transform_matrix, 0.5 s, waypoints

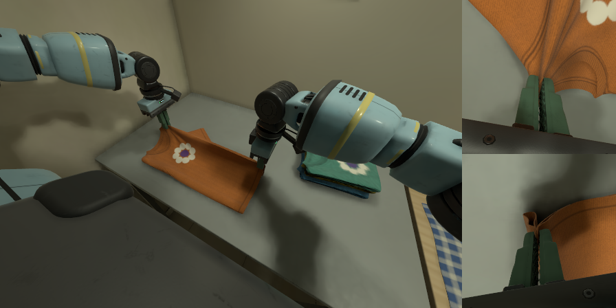R 502 95 875, 0 0 -100, -100 0 0, 4. L 503 492 875, 0 -1 -100, -100 -1 0, 4. Base. Head 29 49. Camera 200 38 1254, 58 32 -75, 48 -88 0
right matrix: -0.003 -1.000 -0.001 0.502 -1.000 0.003 0.003 0.095 -0.003 0.001 -1.000 0.875; gripper: 0.004
left matrix: 0.009 -1.000 0.002 0.503 -1.000 -0.009 -0.006 0.492 0.006 -0.002 -1.000 0.875; gripper: 0.004
base: 0.000 0.000 0.000
head: 0.499 0.851

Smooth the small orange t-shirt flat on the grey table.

right matrix: -0.005 -0.999 -0.045 0.476 -1.000 0.005 0.004 0.095 -0.003 0.045 -0.999 0.915; gripper: 0.006
left matrix: 0.009 -0.999 -0.040 0.477 -1.000 -0.008 -0.009 0.492 0.008 0.040 -0.999 0.916; gripper: 0.006
head: 0.500 0.851
